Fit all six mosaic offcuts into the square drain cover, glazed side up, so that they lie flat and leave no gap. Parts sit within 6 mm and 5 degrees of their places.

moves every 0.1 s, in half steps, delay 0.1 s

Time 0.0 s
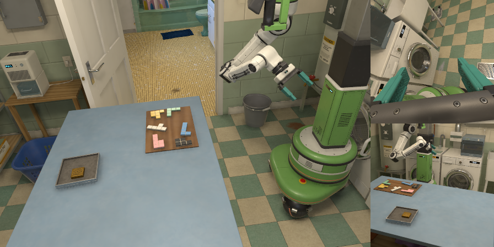C536 R622657517562556445422543456094e552671609

hold
B501501500
B504505500
B507511501
B511516502
B515520502
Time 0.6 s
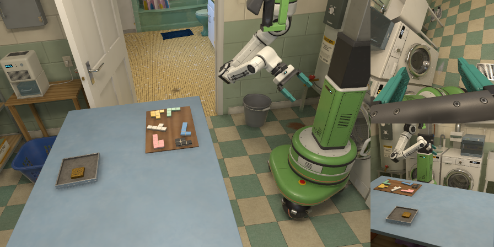C536 R619657513562556445422543455094e548671604

B518525502
B521530502
B525535503
B528539503
B530543503
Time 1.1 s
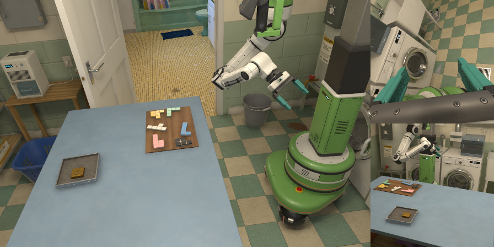C536 R607657495563556446422543455094e536671585

B533547504
B535550505
B537552505
B539554504
B540556504
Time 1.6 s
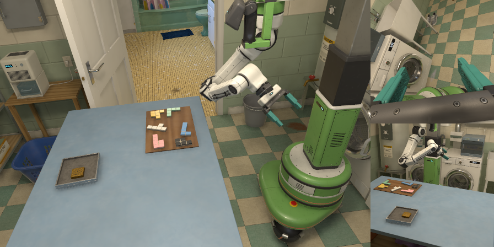C536 R590657465564556447423543453094e517671555

B541558505
B541559505
B541559505
B540560506
B541561507
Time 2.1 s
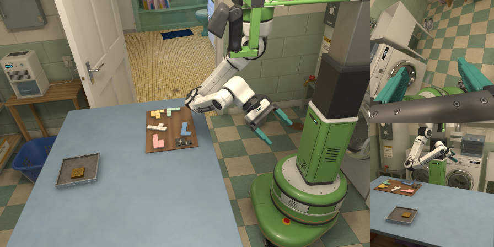C536 R572656437564556447423542452094e499671527

R501500502 B540559507
B538553505
B538552504
B537550503
B535547503
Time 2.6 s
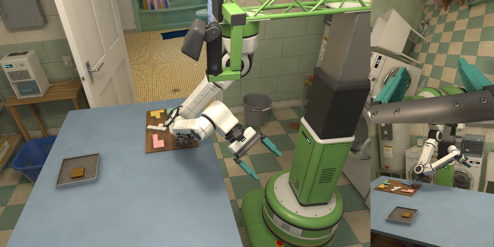C536 R551658398566556450425544451094e475671484

B533545504
B529540503
B526535504
B524532502
B520528502
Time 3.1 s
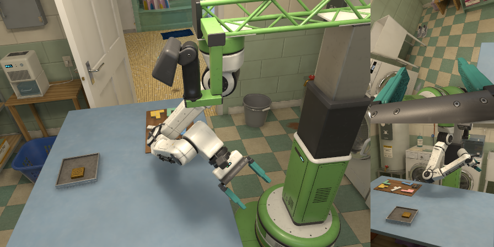C536 R538657375566556450425543449094e461671461

B517524502
B513520501
B509514500
B506508500
hold
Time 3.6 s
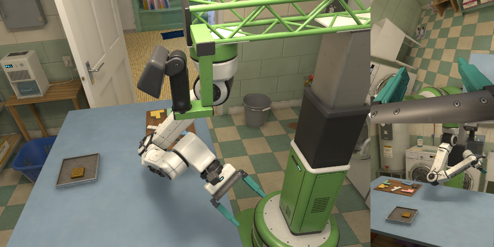C536 R533658365567556451426544449094e456671451

hold
hold
hold
hold
hold
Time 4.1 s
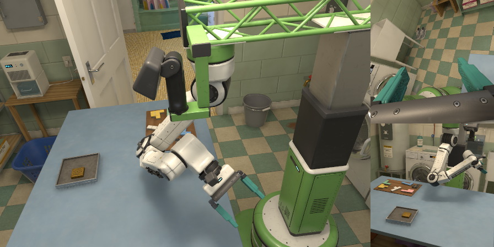C536 R532658365566556450426543449094e455671449

R500500500500500500470
R480500504501504502500
R454502508504510505500
R421504513506518508500
R397508517507522512500
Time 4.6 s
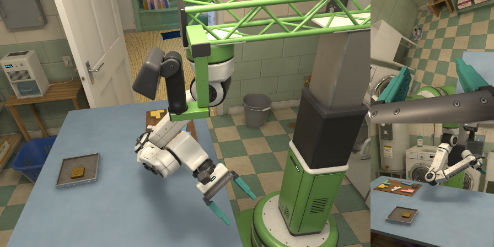C536 R523658367561559447421542456077e453667457

R383508521510526513500e493466592
R377510523510528513500
R375510528510528513500
R372510531510530513500
R375508533510532513500
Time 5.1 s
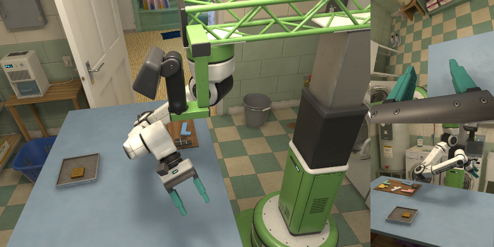C536 R490660374539570440408535481064e452657480

R376510534512532512500e515472563
R375510539512534512500
R376510541510536513500
R376510545511538515500
R378512551511538515500
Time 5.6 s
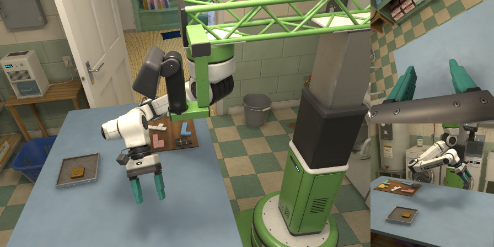C536 R456663384511578439404524514064e456649496

R380512556512540512500
R382512560512542512500e518484532
R386512565511544515500
R389512572511548515500
R395512581512550514500
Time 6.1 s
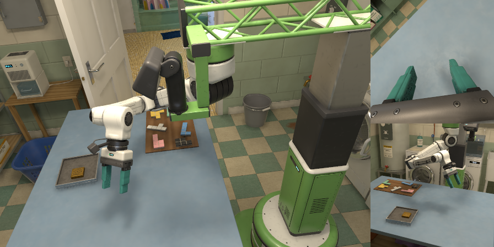C536 R425667401479584449415510552064e462644505

R400514587512550512500
R407514593510552513500
R416514600510554513500
R429514605510556513500e528508514
R439514610507556512500e531514513
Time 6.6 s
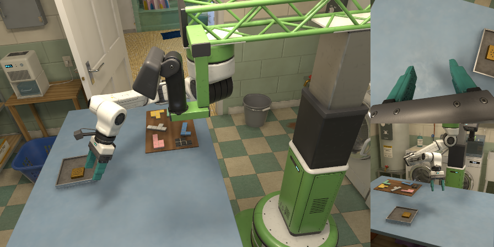C536 R400671427451583474449496586064e469643512

R453514615506556510500e534514514
R463514619506556510500e535512511
R475514623506556508500
R488516626506556508500
R500516630503556507500
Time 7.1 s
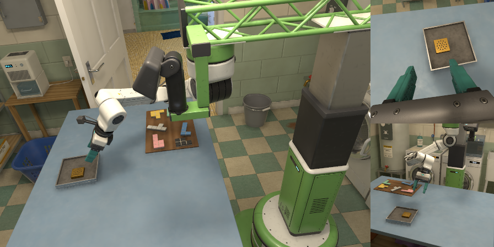C536 R391675459439579507497489599064e481646516

R511514630503554507500
R520514630503552507500
R530514628500550506500
R538514627500548504500
R543514625500548504500
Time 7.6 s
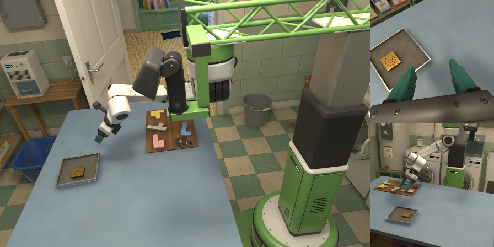C536 R396679493445576536543489589064e497650519

R551514622500546504500
R556514620498544505500e552496511
R559512616497540503500e549480519
R561512615497538503500e548486512
R567512613497538503500
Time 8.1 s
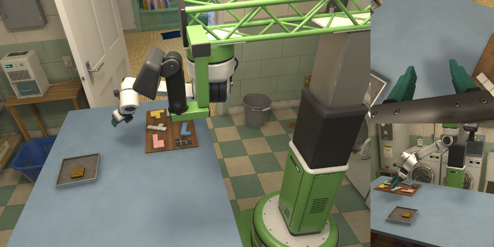C536 R411682525460575553575493566064e513649522

R569512610497538503500e546488507
R571512607497536503500e542474513
R573514608496534502500e542482506
R576514605496534502500e540496498
R577514602496532502500
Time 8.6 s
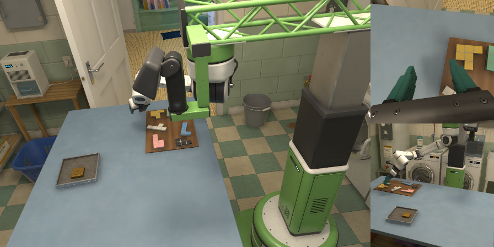C536 R429686554477576561592497539064e527646523

R577514598497530503500
R572516589497528503500
R560516571496522502500
R543514551498516501500
R526510526
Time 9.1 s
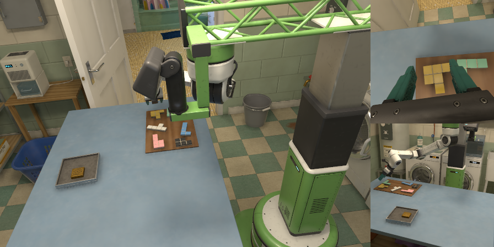C536 R446690575490577562599500517064e535646521

R509504507
R502500499500500500500
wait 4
R504498498
hold
hold
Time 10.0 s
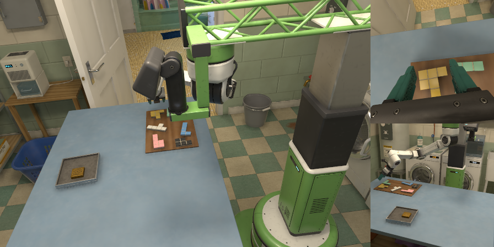C536 R447691575490577563599500516064e536647521

hold
R493516494
R482530488e478500505
R476540484501498502500e474492511
R481536486e477496507
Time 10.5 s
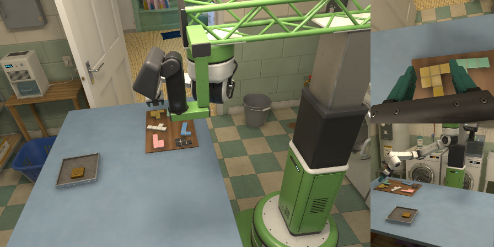C536 R444696574490577563599500517064e533646522

R489526489498498501500
hold
hold
hold
R502516499e489496505
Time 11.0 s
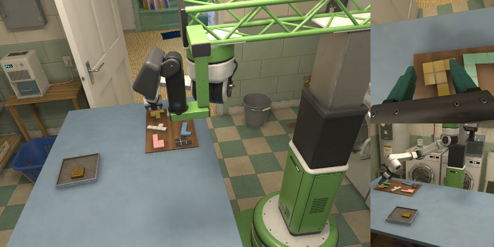C536 R442699572489578562598500517064e532647522

R502532499502500499500e486490508
R502536499e487496505
R503528501501500502460
R502518499500500500460
R502508499500500500460
